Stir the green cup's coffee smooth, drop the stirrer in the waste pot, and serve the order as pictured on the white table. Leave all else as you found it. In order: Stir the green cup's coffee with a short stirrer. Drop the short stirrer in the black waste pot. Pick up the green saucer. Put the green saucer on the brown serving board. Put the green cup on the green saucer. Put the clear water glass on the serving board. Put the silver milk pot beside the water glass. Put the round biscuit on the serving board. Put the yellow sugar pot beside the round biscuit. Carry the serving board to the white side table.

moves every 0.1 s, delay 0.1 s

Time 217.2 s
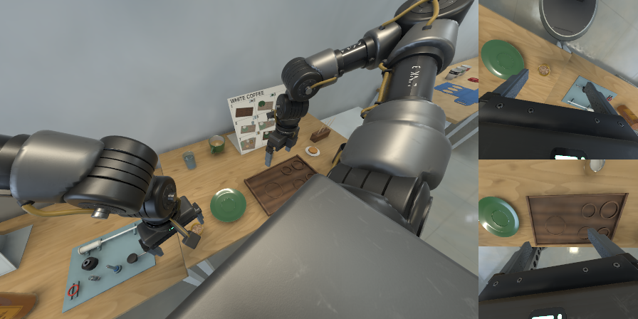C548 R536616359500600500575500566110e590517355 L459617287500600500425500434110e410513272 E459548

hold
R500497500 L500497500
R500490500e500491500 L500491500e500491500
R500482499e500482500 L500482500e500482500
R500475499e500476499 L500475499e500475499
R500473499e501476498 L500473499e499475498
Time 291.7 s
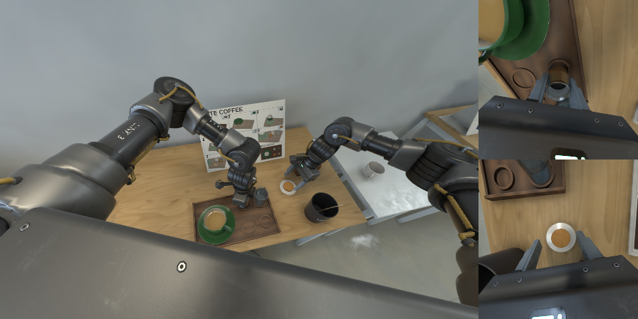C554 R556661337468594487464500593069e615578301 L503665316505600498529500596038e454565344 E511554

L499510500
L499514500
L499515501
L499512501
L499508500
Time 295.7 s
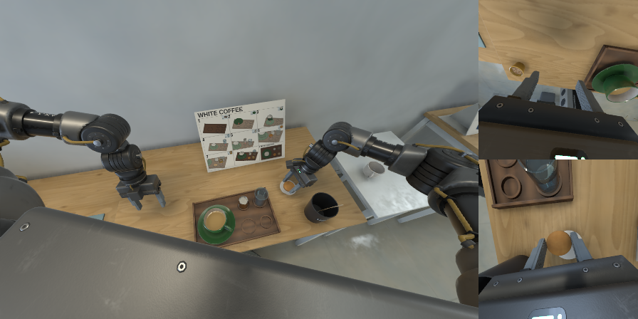C554 R549660327468594488466500594047e618581299 L416646298502595468600500507072e361552312 E511554

R471488456500504500500e502503497 L463521459496519500500e484515478
R469493457499504500500e497498503 L463522459496519501500e485514480
R467497458499504500500e490501507 L463522460496519501500e485516479
R466499459499504500500e484508508 L463521461496518501500e487517476
R465501461499504501500e478514509 L465519465496517501500e490515477
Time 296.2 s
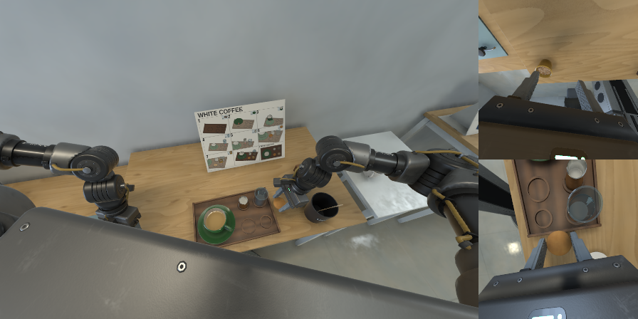C554 R533657306467594491474500596047e615583300 L397657278490592462597500474072e354560300 E511554

R461506468500504501500 L473514472497513501500e493511483
R458512475500503500500 L483509482498509501500e494508488
R456515483500503500500 L492504492
R458517488499503500500
R467513493
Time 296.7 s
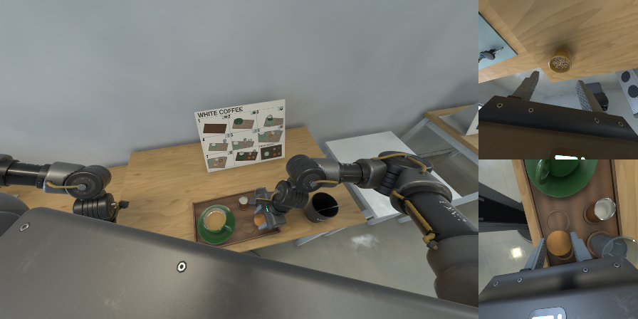C554 R513662294467594493480500598047e596593306 L389662269484591461592500461072e351563294 E511554

R478509495500501500500
R490504497
hold
hold
hold
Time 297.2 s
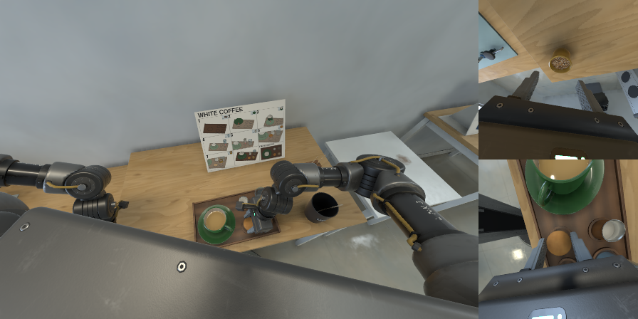C554 R507665293467594493481500598047e590595307 L389661269484591461592500461072e351563294 E511554

hold
R499503501
R500508501
R500514500
R500516501
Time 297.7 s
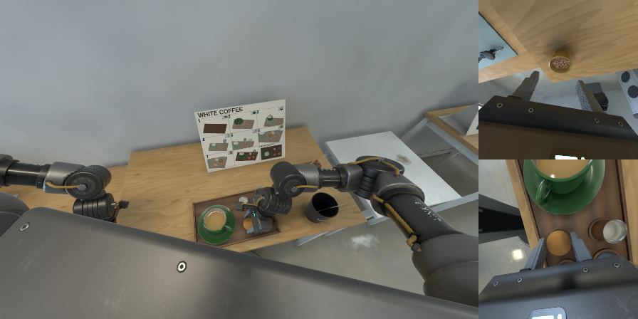C554 R507668293467594493480501598047e590597305 L389662269484591461592500461072e351563294 E511554

R499515501
R500511500
R500508499
R500505500
hold
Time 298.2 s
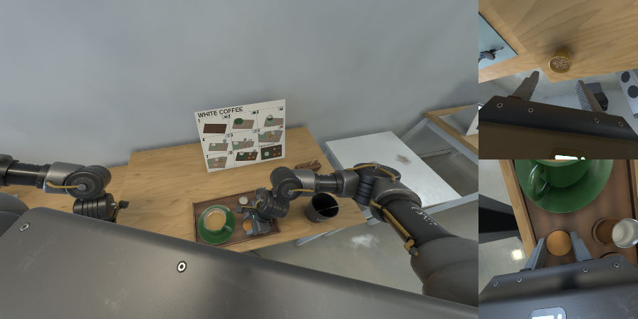C554 R506673293467594493480501598047e590601303 L389662269484591461592500461072e351563294 E511554

R501500500500501500513
hold
hold
hold
hold
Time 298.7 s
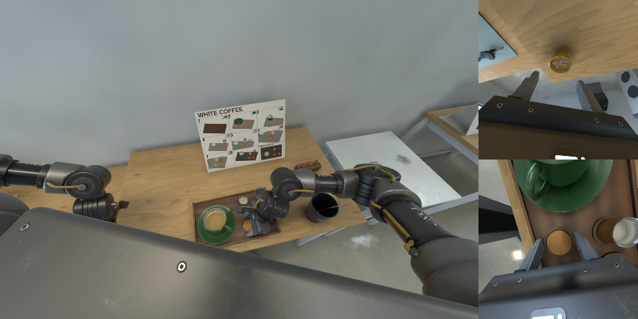C554 R506673293466594493481501598060e590601303 L389662269484591461592500461072e351563294 E511554

hold
R501495501 L500505500
R503490501 L501511501
R510482504500501501500 L501518501
R520477506500503501500 L501523502e506515506
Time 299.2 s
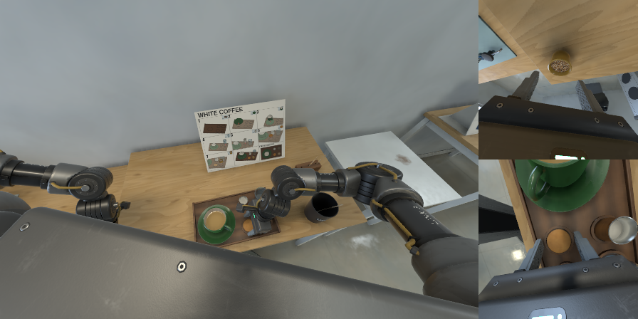C554 R508669294466594493482500598060e592599304 L389666270484591461592500461072e353565296 E511554

R533474510500504502500 L501522501e505515504
R542474512500505502500 L501518501
R546474514499506502500 L501511501
R546475514499507502500 L501507500501500500470
R546475514499507503500
